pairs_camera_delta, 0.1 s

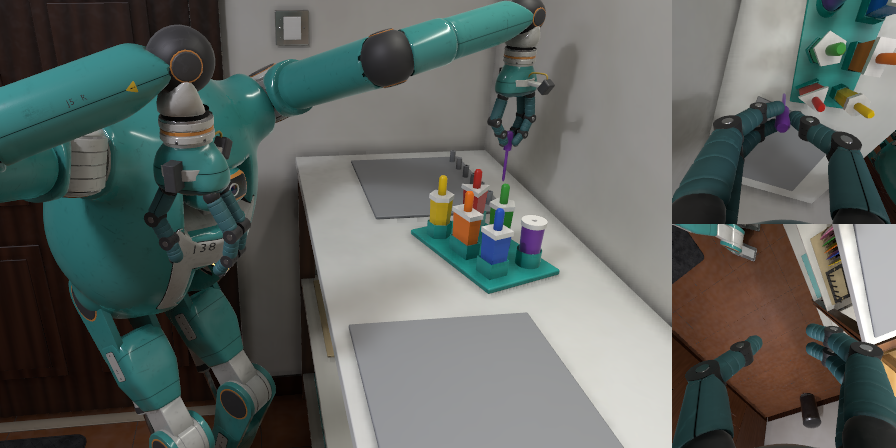R -167 39 755, -1 90 43, 95 14 -27, 48, tips 0 -33 145, 12 32 147, -12 33 146. L 346 -173 1237, 0 90 44, -86 22 -46, 5, tips 0 13 145, 12 -8 146, -12 -11 146. Base. Camera 1434, 1 -90 -44

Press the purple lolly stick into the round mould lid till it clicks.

R: position x=+0 y=+0 z=+0 rotation rx=+0.0 ry=+0.0 rz=-0.1 thumb thumb_x=+0 thumb_y=+0 thumb_z=+0 index index_x=+0 index_y=+0 index_z=+0 middle middle_x=+0 middle_y=+0 middle_z=+0 | L: position x=+3 y=+15 z=-51 rotation rx=-0.2 ry=+0.0 rz=+0.0 grip=-5 thumb thumb_x=+0 thumb_y=-7 thumb_z=-3 index index_x=+0 index_y=+4 index_z=-2 middle middle_x=+0 middle_y=+6 middle_z=-2 | base forward=+0 left=+0 turn_left=+0.0
